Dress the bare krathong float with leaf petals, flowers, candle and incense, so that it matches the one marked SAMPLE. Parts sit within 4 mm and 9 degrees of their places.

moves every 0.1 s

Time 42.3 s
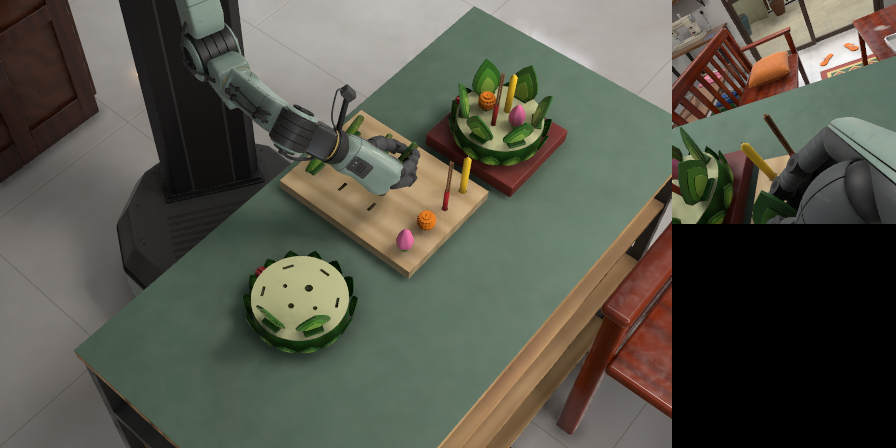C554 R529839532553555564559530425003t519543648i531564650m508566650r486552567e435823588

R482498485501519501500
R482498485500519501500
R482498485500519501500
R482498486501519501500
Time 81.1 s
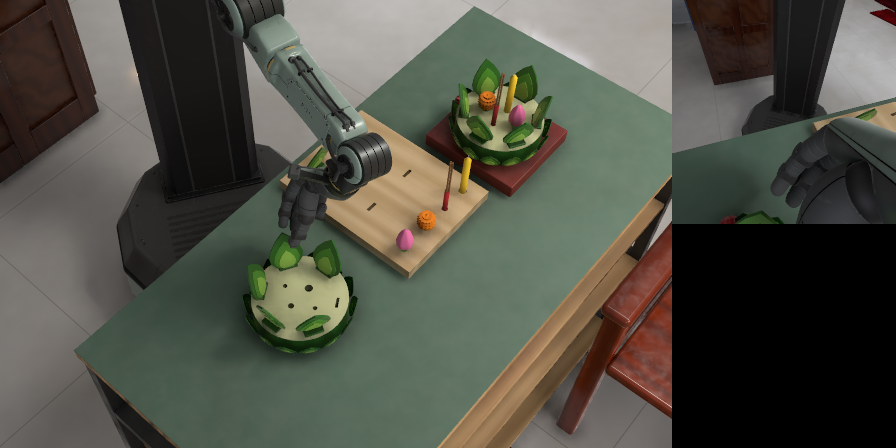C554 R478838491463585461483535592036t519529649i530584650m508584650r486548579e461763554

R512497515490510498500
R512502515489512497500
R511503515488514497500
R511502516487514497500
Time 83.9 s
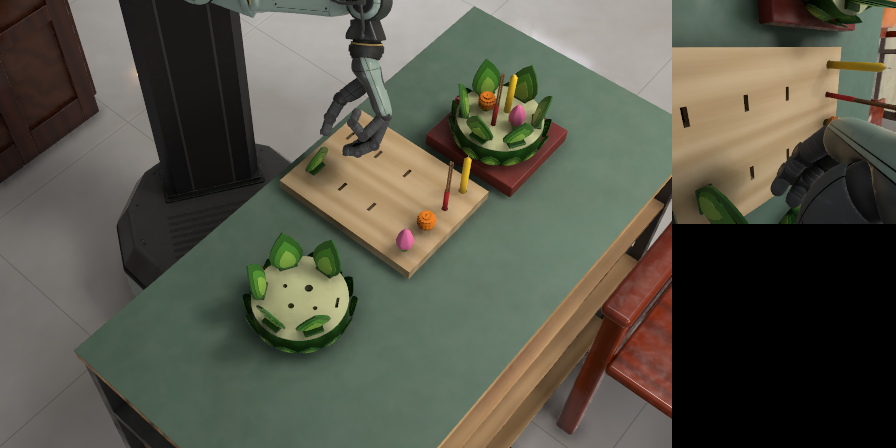C554 R499837543435561455575547454036t519529649i530584650m508584650r486548579e432789607

R500503515490511491500
R498507512492510493500
R496510507495507495500
R494512502497504497500
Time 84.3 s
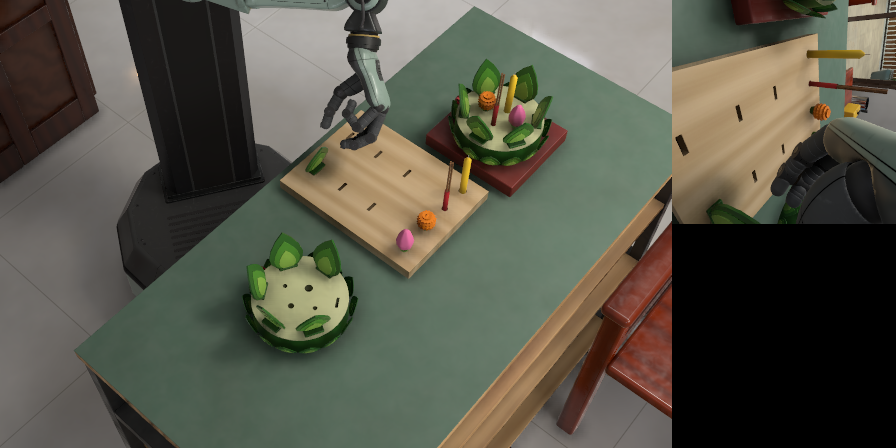C554 R498839549436563457572532438036t519529649i530584650m508584650r486548579e428789609

R494512499498502498500
R495509498
R497505499
hold
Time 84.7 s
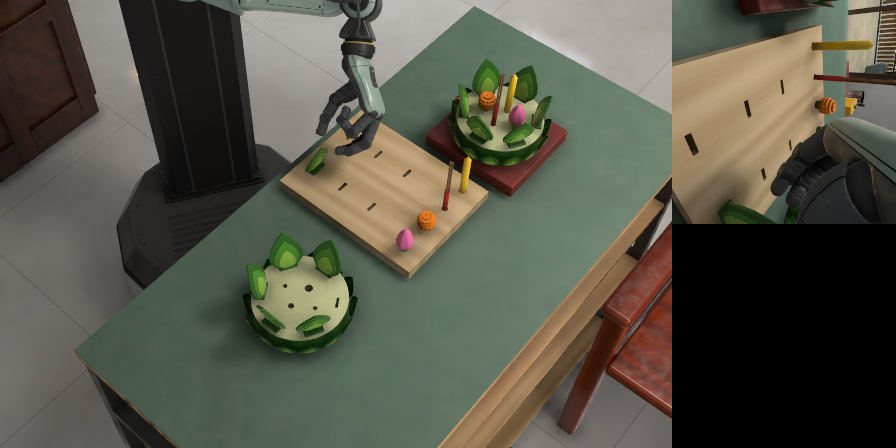C554 R496843548436564457571529436036t519529649i530584650m508584650r486548579e426790609

R500500500
hold
R499501499t500502500i500497500m500498500
R496504497t500505500i500494500m500495500
R493508494t500505500i500494500m500495500
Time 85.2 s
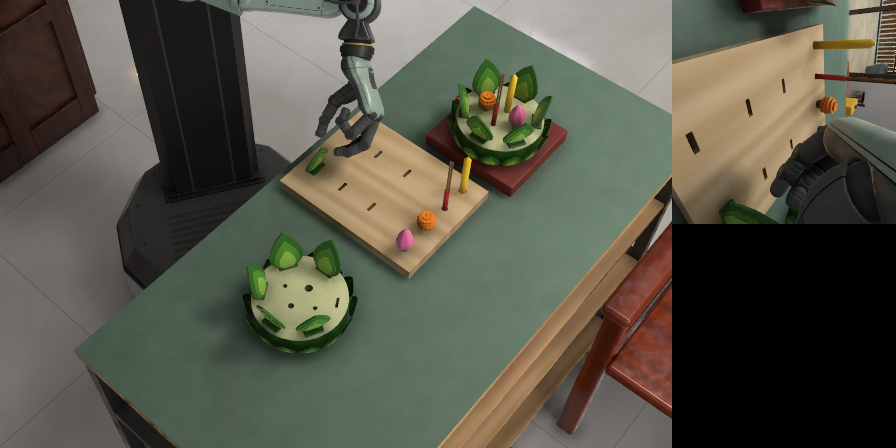C554 R495844548436564457571529436032t519530649i530581650m508582650r486548579e426790609

R490512492t500505500i500494500m500495500
R489514492t500504500i500494500m500495500
R490513493t500504500i500494500m500495500
R492509495500500500500t500504500i500494500m500495500
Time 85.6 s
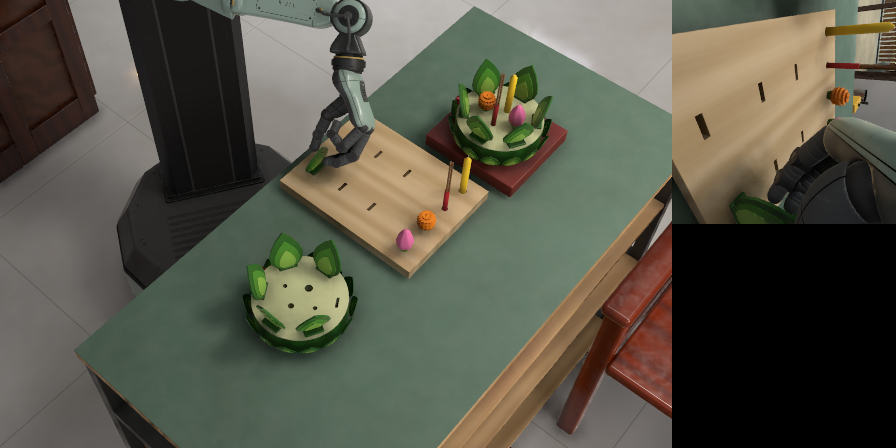C554 R491850544436564458571529436019t520536649i530573650m508575650r486548579e423790610

R495505497t500504500i500493500m500495500
Rt500505500i500493500m500495500
Rt500505500i500493500m500494500
Rt500505500i500494499m500494500
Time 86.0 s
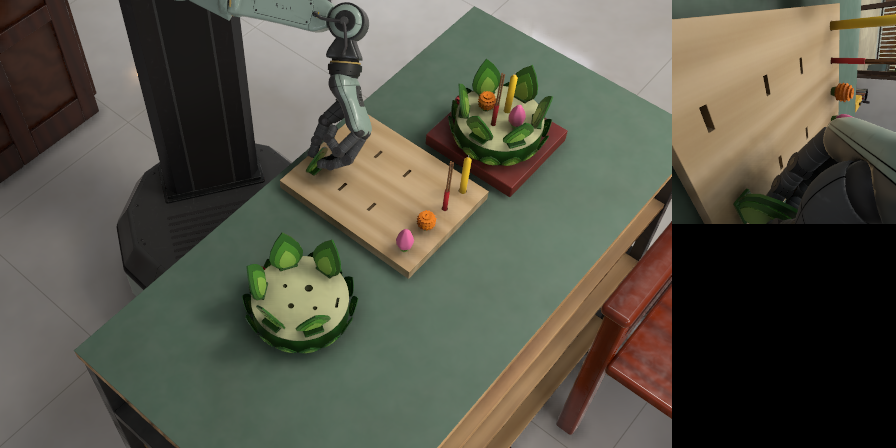C554 R490851544436564458571529436008t520541649i531566651m508569650r486548579e423790610

Rt500500499i500498499m500494500
Rt500503499i500496498m500499499
Rt501511497i499493498m500498498r500500499
R500499500t502519495i498490497m499495497r500500496
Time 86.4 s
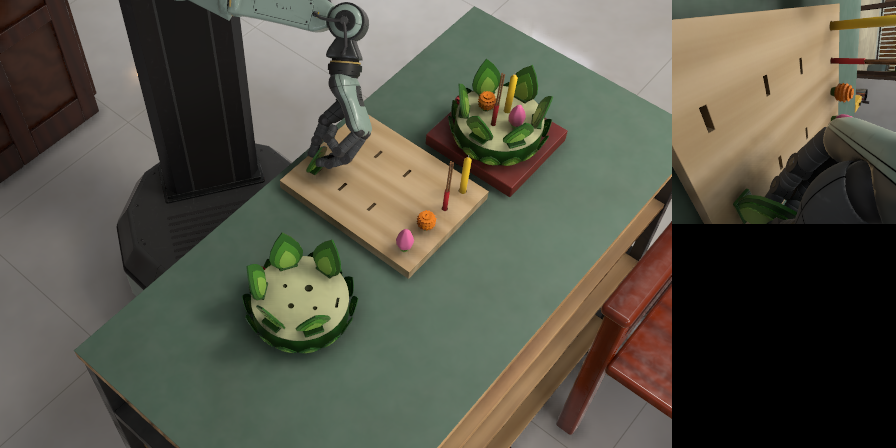C554 R490851544436564458571529436005t520541649i532564650m508566650r486548579e423790610

R500495500t502522493i497488496m499492496
R500490500t502520493r500500496
R500486500t502520493i496487495m499491496r500500497
R500483500r500500497
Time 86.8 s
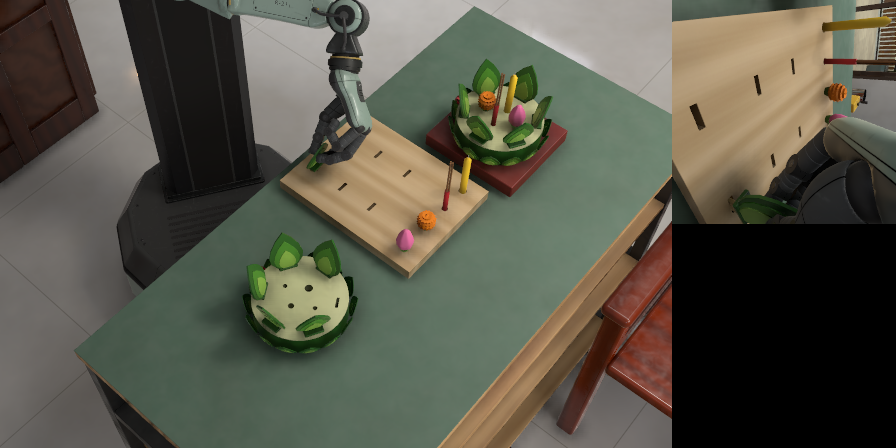C554 R490847544436564458571529436003t520543649i532564651m508565650r487548574e422790610

R499484500r500501497
R500488500r500501497
R500494500
Rr500501497
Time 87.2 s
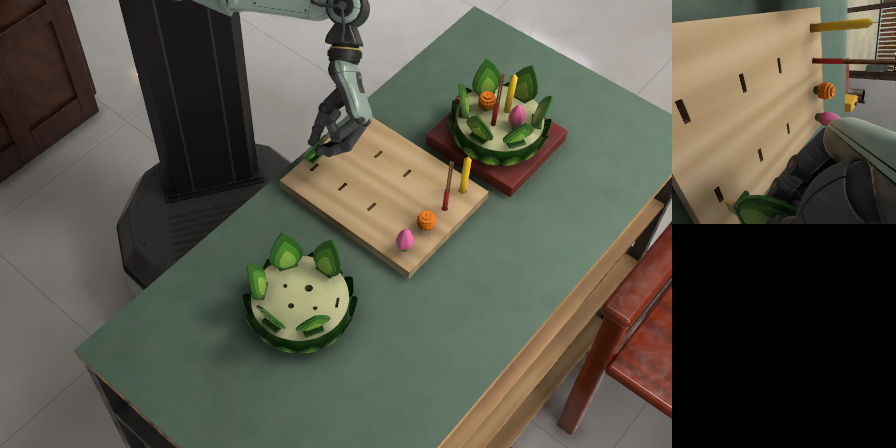C554 R490842544436564458571529436003t519543649i531564651m508566650r486549571e422790610

hold
hold
R502497498r500502498
R505493494501499500500
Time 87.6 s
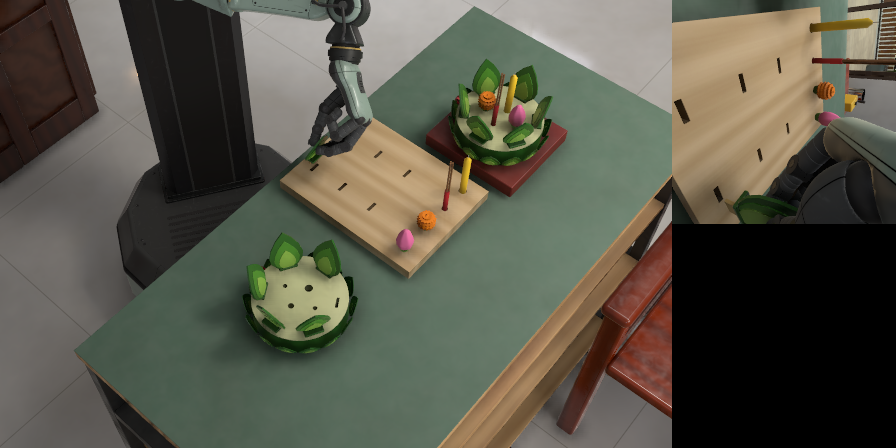C554 R490841543436564458571529436003t519543649i531564651m508566650r486551568e422790610

R511491487502497500500
R518491479502496499500
R524491470502494499500
R527492463502493499500
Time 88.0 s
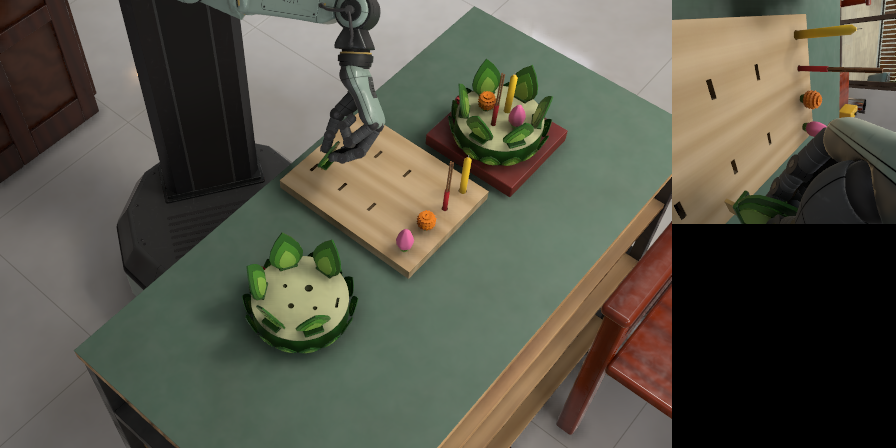C554 R497838534439566456575531442003t519543649i531564651m508566650r486552567e429789607

R527492460502492498500
R525492458502492497500
R521491457501491497500
R517491455500491498500
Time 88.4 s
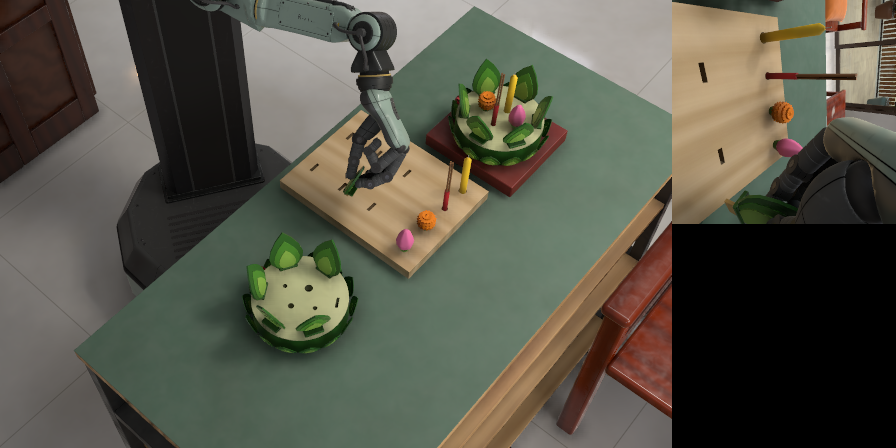C554 R509834516446568451582531452003t519543649i531564651m508566650r486552567e440787599

R512493453500491498500
R508494452499491497500
R502496452498491497500
R497498453498491498500
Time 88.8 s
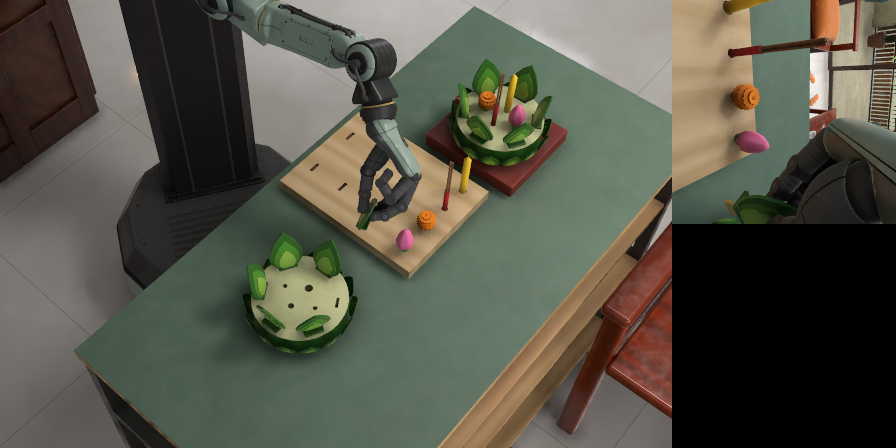C554 R513832494454569444588528463003t519543649i531564651m508566650r486552567e446785590

R491500456498492498500
R488501459497493498500
R485504464497494498500
R484505469497495498500
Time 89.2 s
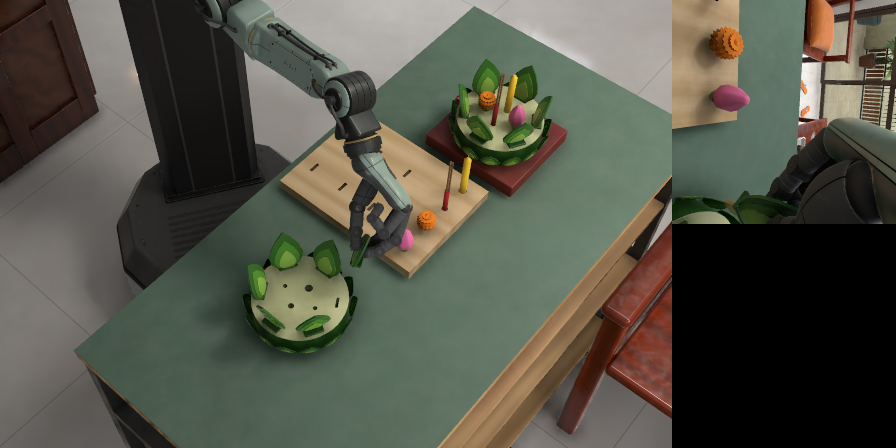C554 R508832476462568438592525471003t519543649i531564651m508566650r486552567e446783582

R483507473497495499500
R483509477497496499500
R487511483498497499500
R491512489
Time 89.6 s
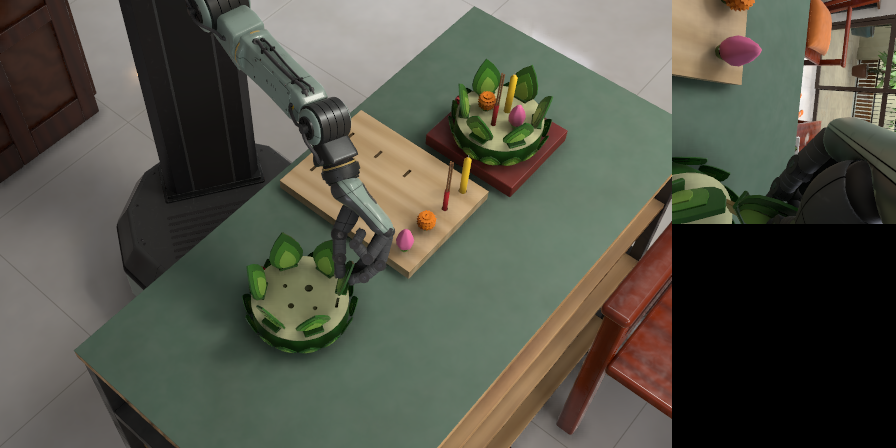C554 R502836465467566433594523476003t519543649i531564651m508566650r486552567e444782578

R496510495499499500500
R499507499
R500504501
hold
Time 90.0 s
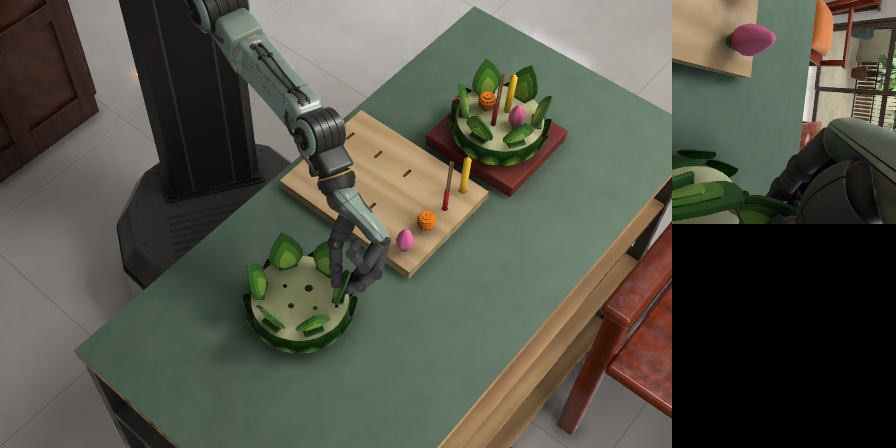C554 R501839464467566432594523476003t519543649i531564651m508566650r486552567e443782577

R500500500
hold
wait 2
R500502500500500499500
R500504500
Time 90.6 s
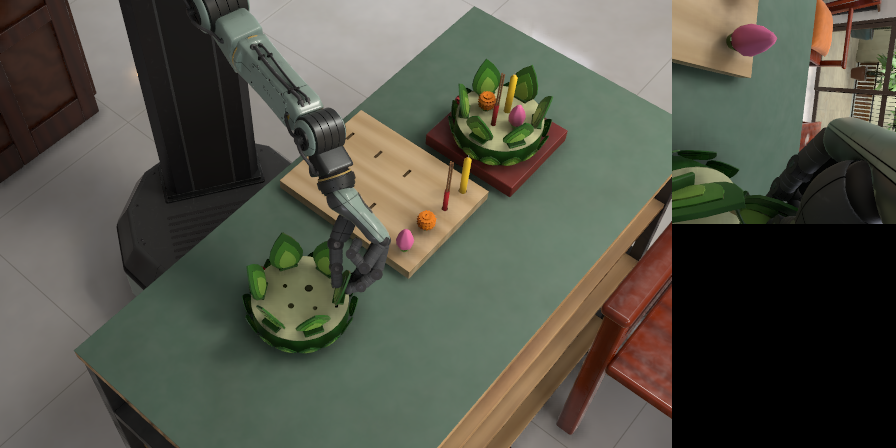C554 R501840464468566432595522476003t519543649i531564651m508566650r486552567e443782577

R500505500
R500504500
R500505500i497486495
R500507500
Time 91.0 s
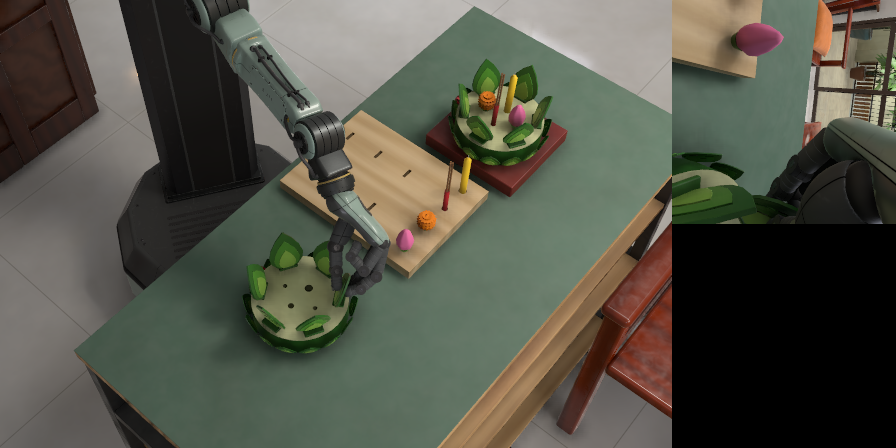C554 R501842464468566432595522476003t519543649i531564651m508566650r486552567e444782577

R500509500
R500511500
R499508501
hold
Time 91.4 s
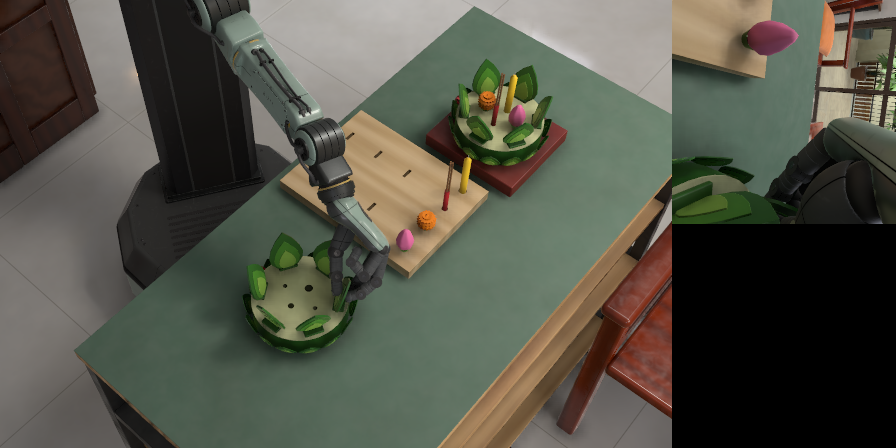C554 R501846464468566432595522476003t519542649i532563651m508565650r486552567e444781577

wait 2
R500501500500500500500t502510497i498493497m500496498
Rt500499500i500499500m500499500
Ri500501500m500501500
Ri500501500
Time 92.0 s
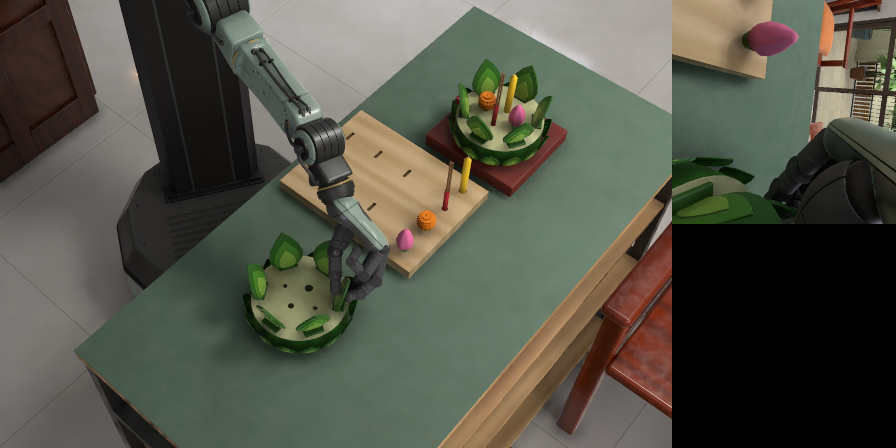C554 R501846464468566432595522476006t519540649i532564651m508566650r486552567e444781577

Rt501500500i500502500m500502500
Rt500499500
Rt500496500i500507501m500505500r500500501
Rt501492500i499511500m500508500r500498505
Rt501491500i499510499m500511500r500499506
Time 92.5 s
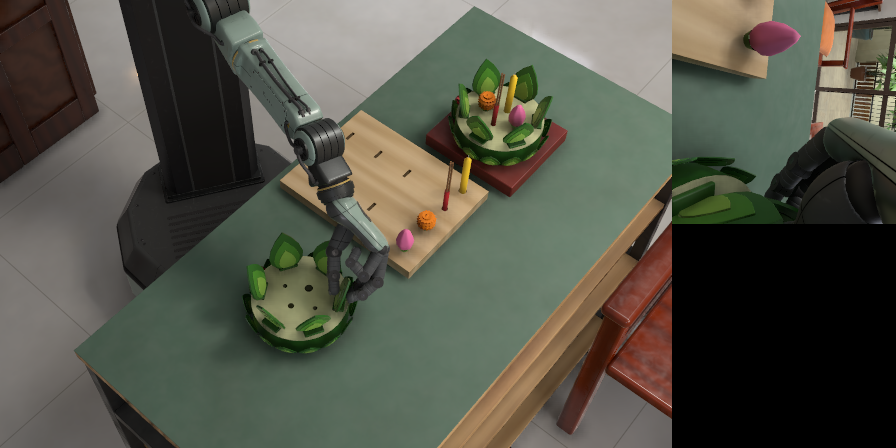C554 R501846464468566432595522476016t519537649i532571652m508571650r486551569e444781577

Rt501490500i499515500m500511500r500499506
Rt500490500i499511499m500511500r500499506
Rt500489500i499511499m500511500r500499506
Rt500489500i500510499m500511500r500498505
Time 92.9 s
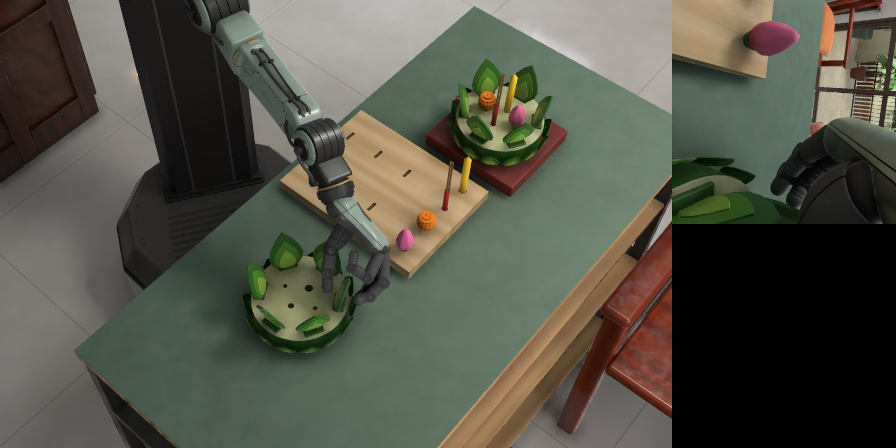C554 R501846464468566432595522476042t519524649i531586650m508585650r487549577e444781577

Rt500490500i500510500m500510500
Rt500494500i500507500
Rt500498500
Rt500501500
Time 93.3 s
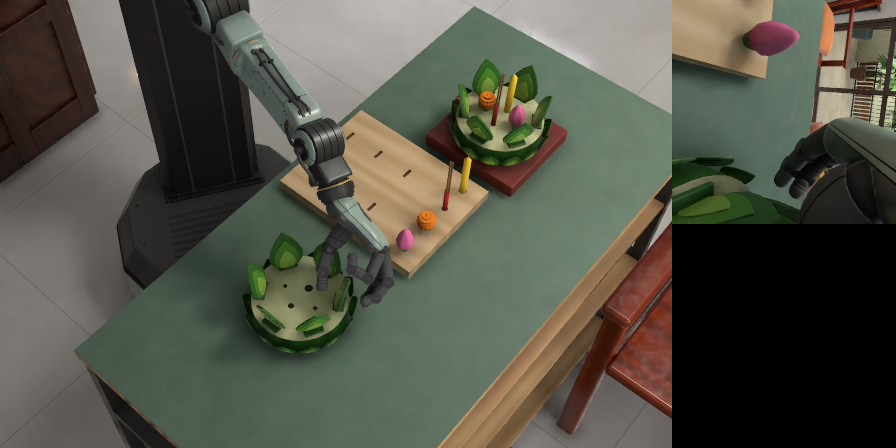C554 R501846464468566432595522476060t519516649i531596650m508595650r487548580e444781577

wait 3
R501498502
R502494505
R505490510500500499500
R508486515499501499500
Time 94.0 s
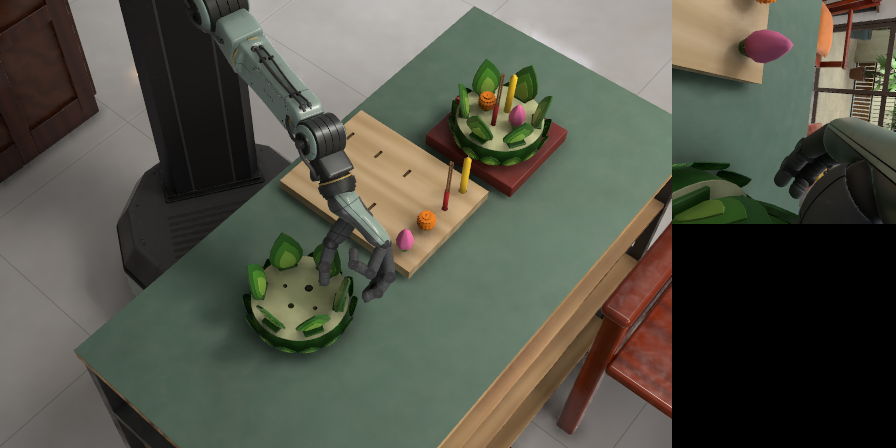C554 R502844466468566432595521476060t519516649i531596650m508595650r487548580e443782579

R512485520499503497500
R516486524499504494500
R519489526498506492500
R521494527498509489500
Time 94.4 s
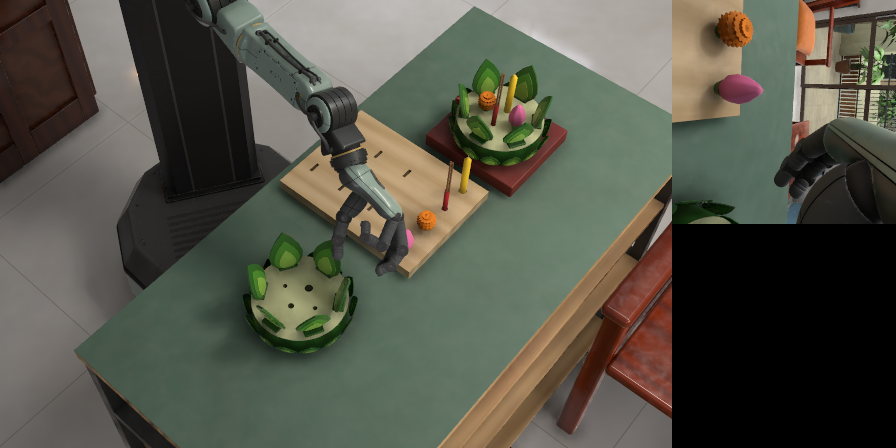C554 R509838476470568433595513470060t519516649i531596650m508595650r487548580e442785586

R524495528499510487500
R525495529500510485500
R524496529501510485500
R523497528503510485500
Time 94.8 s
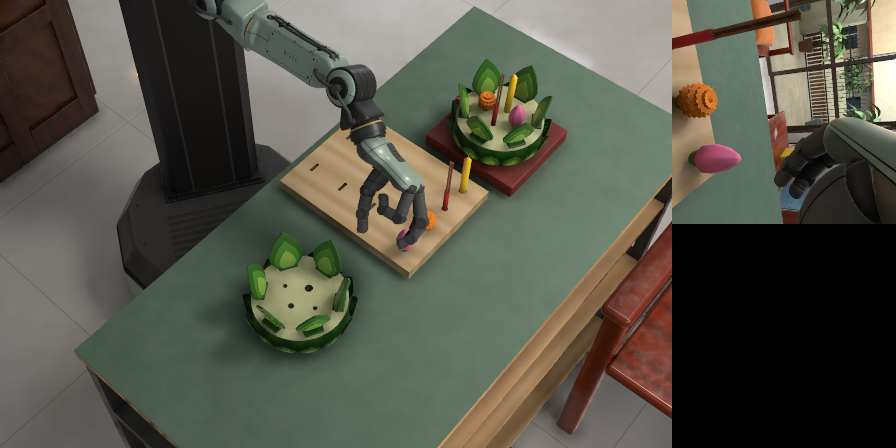C554 R520836489475573437589493456060t519516649i531596650m508595650r487548580e441786593

R521497526506510485500
R519498523508509485500
R518499521510508486500
R516499519511507486500
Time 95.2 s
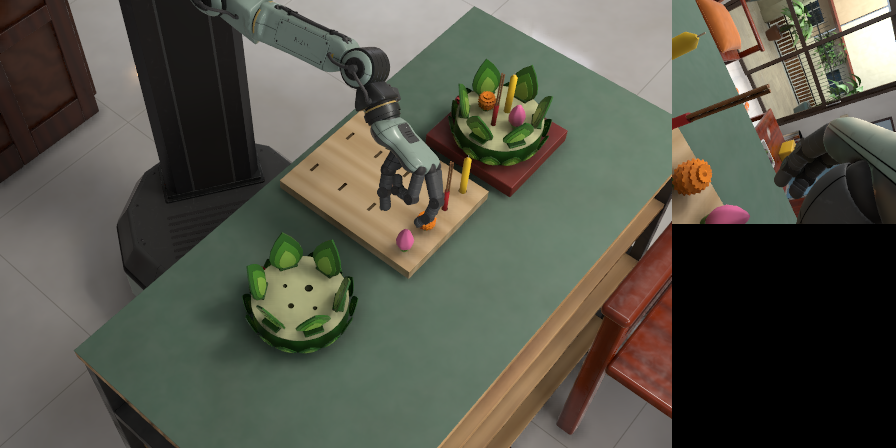C554 R529835500484585449579479442060t519516649i531596650m508595650r487548580e442786595

R515499517512507487500
R514500516513507488500
R513501514513506489500
R511505512512505490500
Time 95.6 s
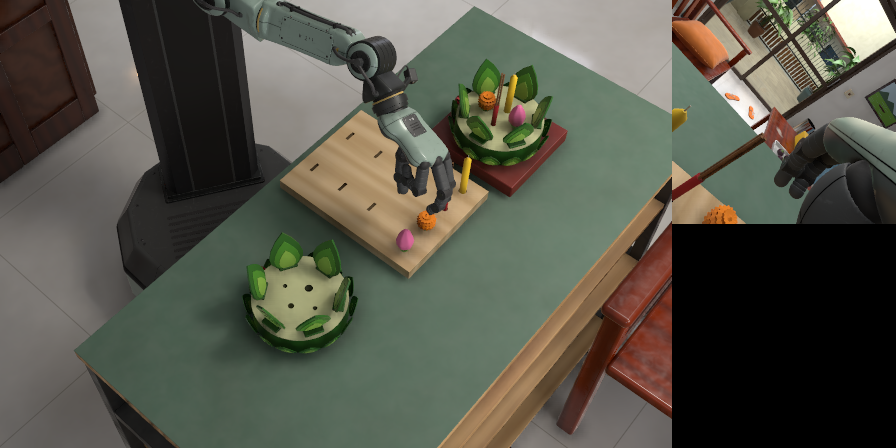C554 R536836508497594467568478430060t519516649i531596650m508595650r487548580e443786595

R509509508509504492500
R506514504506503495500
R503515501503501497500
R501513499501500499500
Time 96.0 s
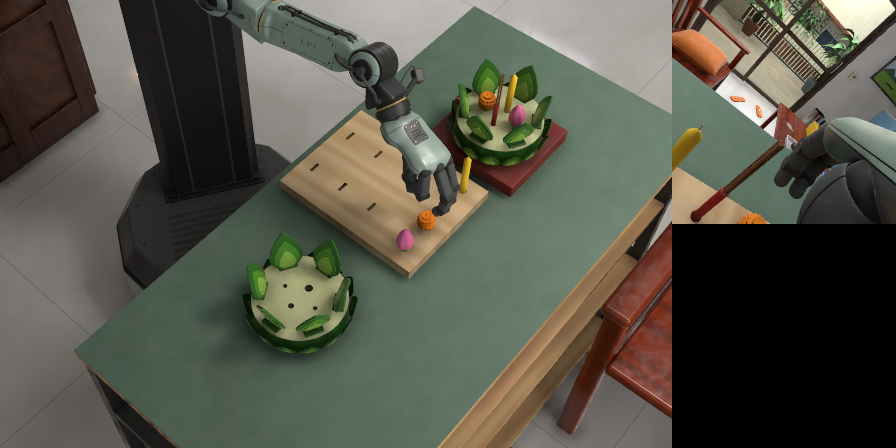C554 R539841511504597476563479425060t519516649i531596650m508595650r487548580e444786594

R500508499
hold
hold
hold
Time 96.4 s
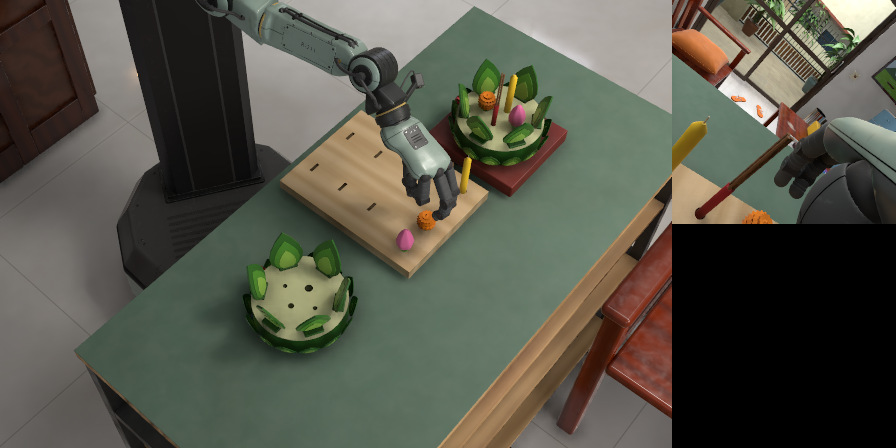C554 R539843511504597476563479425060t519516649i531596650m508595650r487548580e444786594

R500507498t500504500i500497500m500496500
R501514496t500506500i500495500m500495500
R501518496i500495500m500495500
R501519496t500505500i500495500m500495500
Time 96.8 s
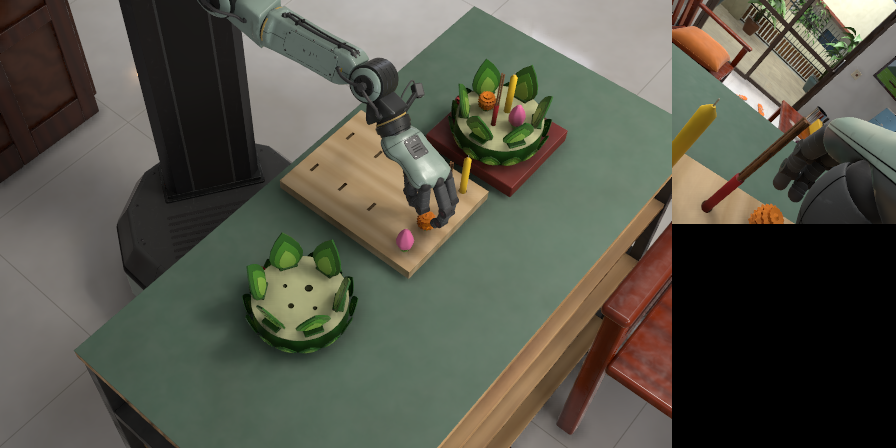C554 R539850509504597477563480425050t520522649i530591650m508590650r487548580e446785593

R500516496t500505500i500494500m500495500
R500512497i500494500m500495500
R500507499t500505500i500494500m500495500
Rt500505500i500494500m500495500
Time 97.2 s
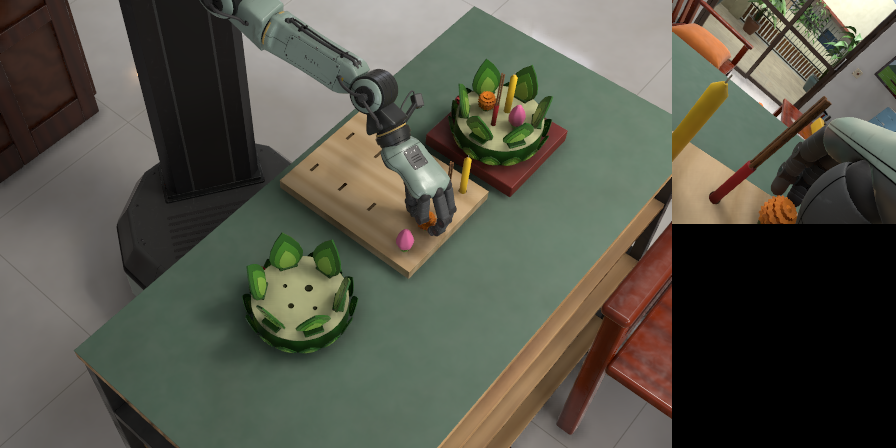C554 R539854508504597476563479425038t520527649i530584650m508584650r487548580e447785591

Rt500506500i500494500m500495500
Rt500506500i500494500m500495500
Rt500506500i500494500m500495500
Rt500504499i500498499m500499499
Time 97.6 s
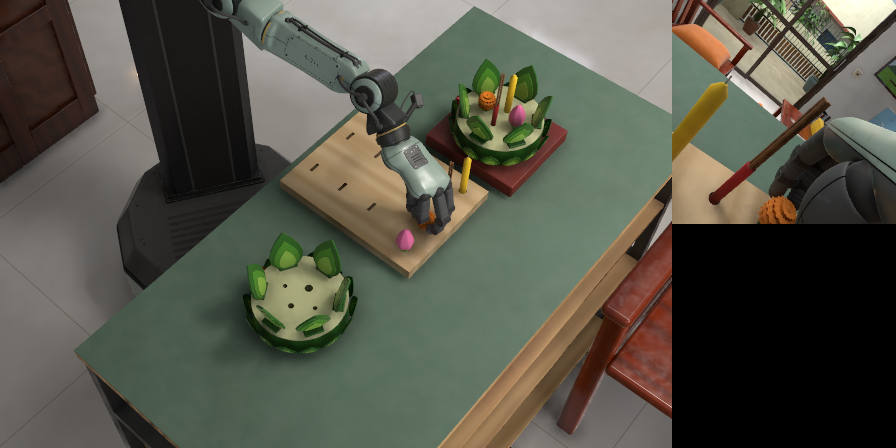C554 R539854508504597476563479425030t519530650i531579651m508580651r487548580e447785591

Rt501510497i499496498m500497498r500501498
Rt501516495i499494497m500495497r500500496
R500495500t501517496i499492498m500493498
R500490500m500493498r500500496
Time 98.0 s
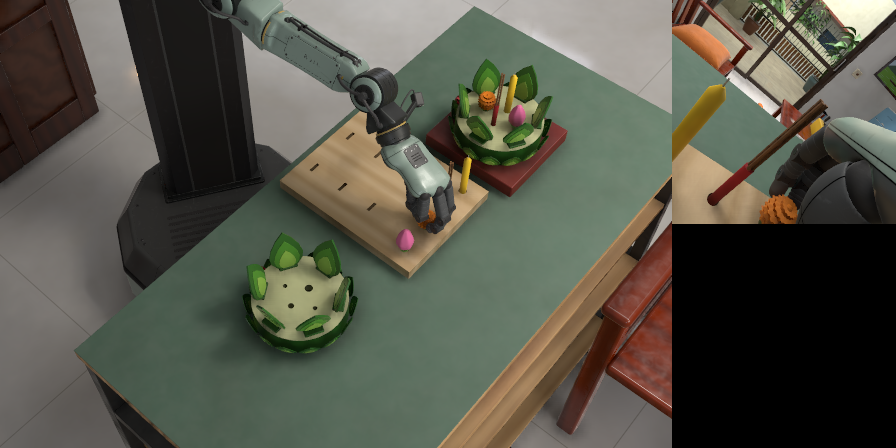C554 R539853508504597476563479425028t519532649i531579650m508580650r487548576e447785592

R500486500t502515496r500500497
R500484500r500500497
R500485500r500501497
R500488500
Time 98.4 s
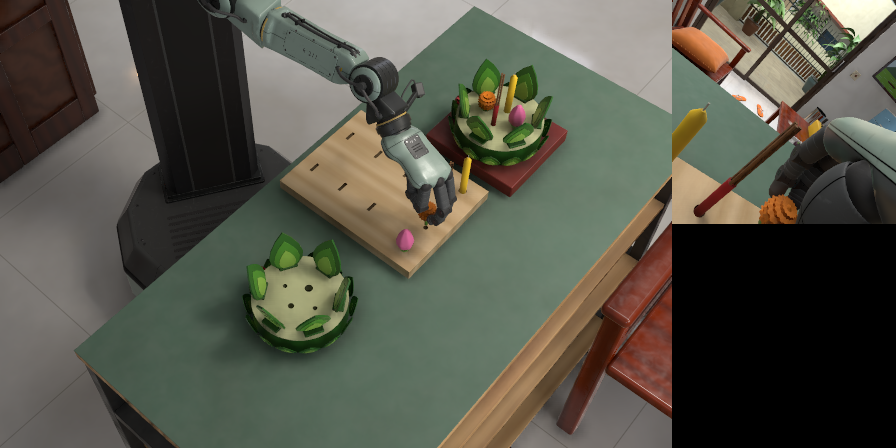C554 R539846508504597476563479425028t519532649i531579650m508579650r486549572e446785592

R500493500r500501497
hold
Rr500501497
hold
R500499499
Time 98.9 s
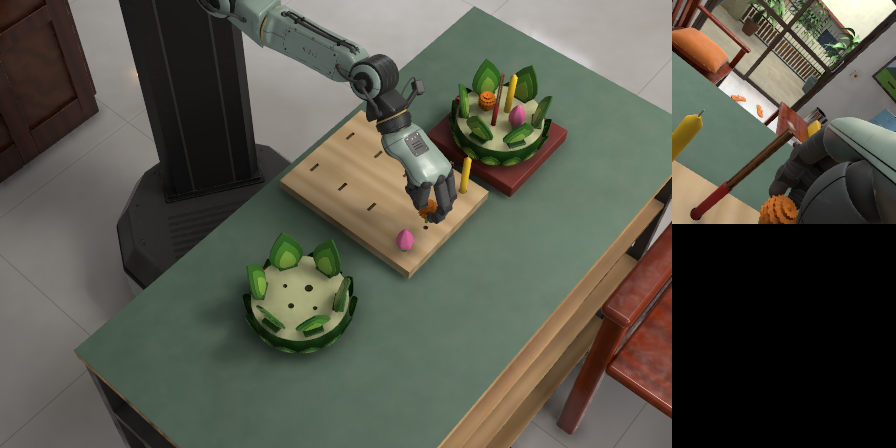C554 R539845508504597476563479425028t519532649i531579650m508579650r486550568e446785592

R498495499500501499500r500501499
R495489498499502498500
R488482496497504496500
R481477494496505494500
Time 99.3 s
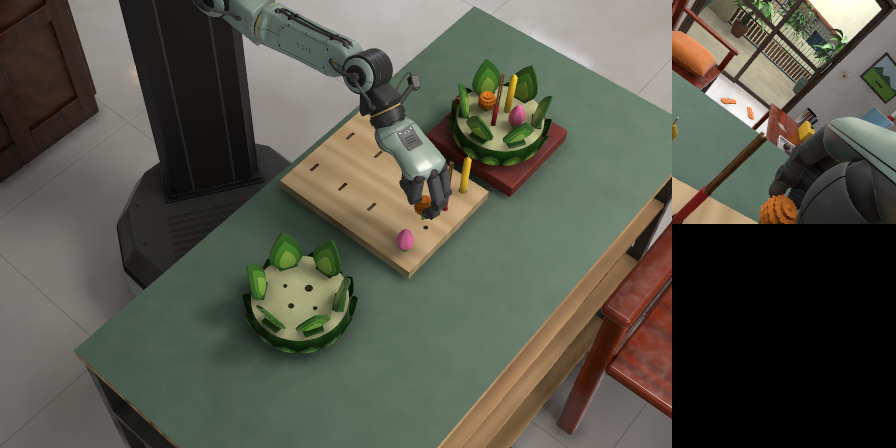C554 R536839507507596473558474423028t520532649i531579650m508579650r486551567e443786594

R475475492496507492500
R471474490495509490500
R468473488495511490500
R467474487495512490500
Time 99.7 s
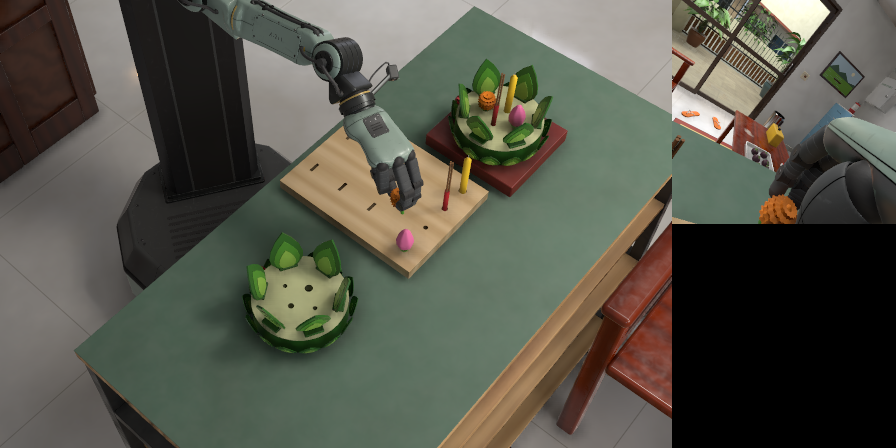C554 R523827502517592465542461418028t520532649i531579650m508579650r486551567e433789600

R465475485496513490500
R462476483497514490500
R462480481498515491500
R462485479500517493500
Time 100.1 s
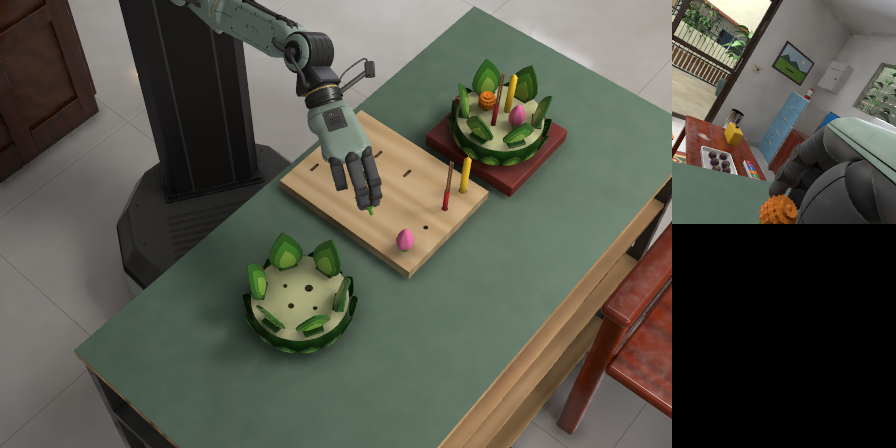C554 R507817494522588458518454413028t520532649i531579650m508579650r486551567e426789605

R465492478502518494500
R467498479503518496500
R470504479504518498500
R473509480505518499500
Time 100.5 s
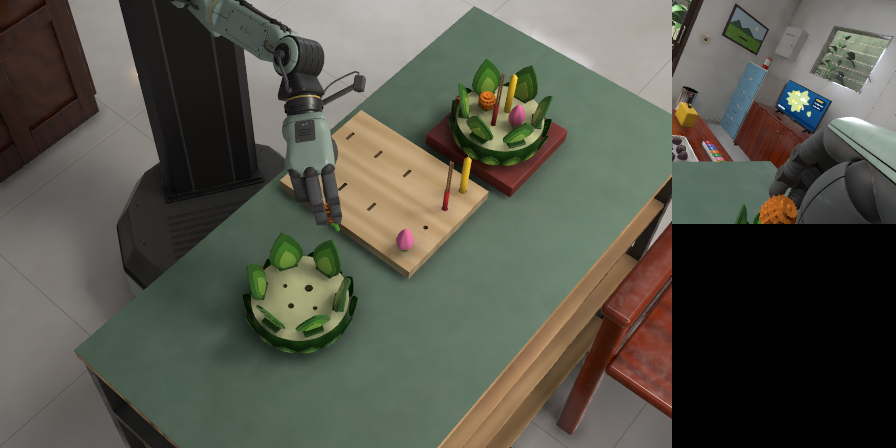C554 R493817485516589458491459409028t520532649i531579650m508579650r486551567e427789603

R476513481506518500500
R479515483507518502500
R482516485508517503500
R484517487508517503500
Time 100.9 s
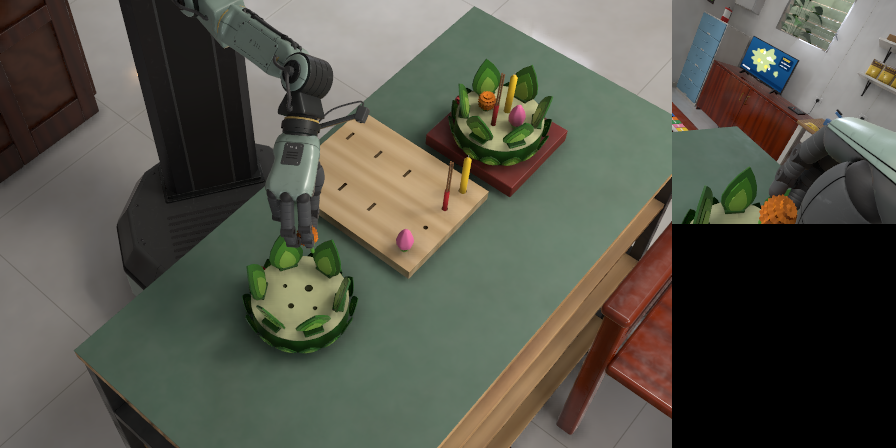C554 R484823479506593464471467410028t520532649i531579650m508579650r486551567e433788596

R486517488509516504500
R488517489509516504500
R489516491510516504500
R490516492510515504500
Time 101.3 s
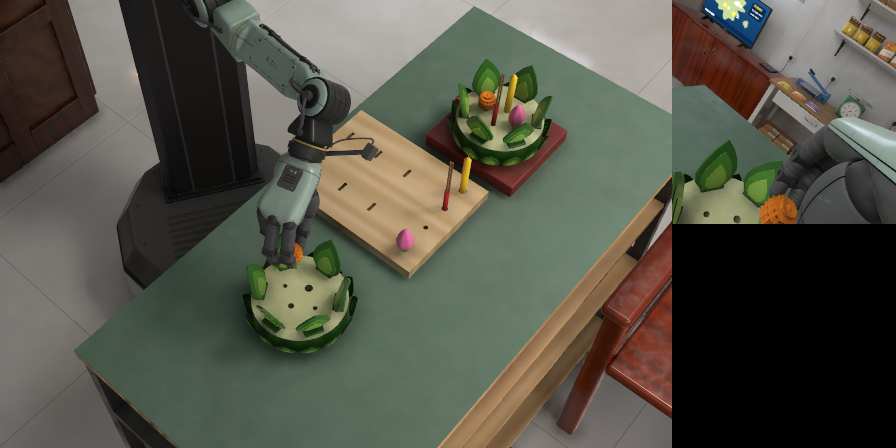C554 R477832474493598479448479417028t520532649i531579650m508579650r486551567e441784584

R492517492509514504500
R493518494509512503500t503515497i499491498
R494516496507509502500
R496514497504506502500
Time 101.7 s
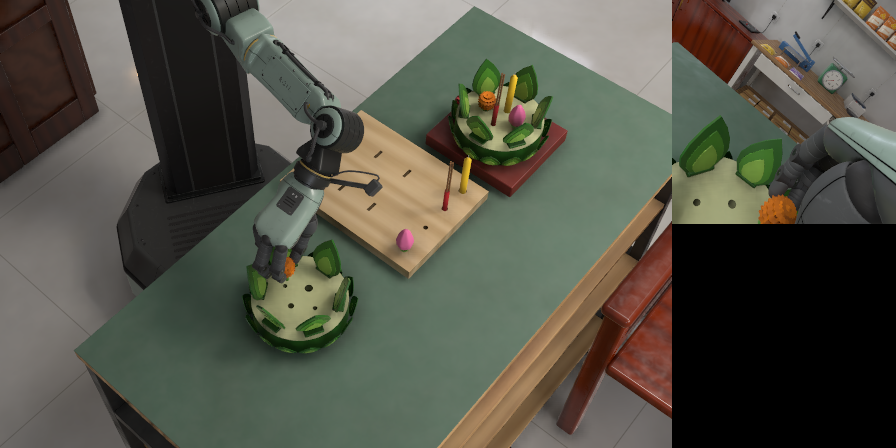C554 R474840472486599492436485425028t520532649i531578650m508579649r486551567e448779573

R498511499502503501500
R499508500
R500504500500500500500
hold
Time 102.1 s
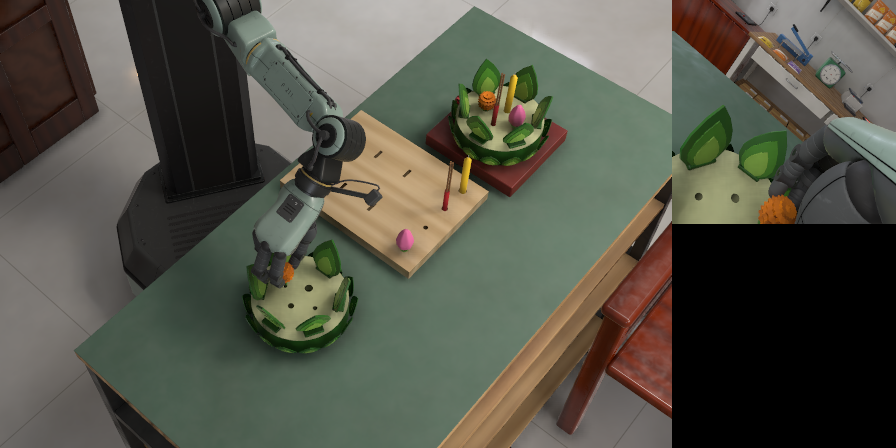C554 R474843472486599494435486426028t520532649i531578650m508579649r486551567e449778571

hold
hold
R499502501501500499500
R498504501
R498504500500500499500
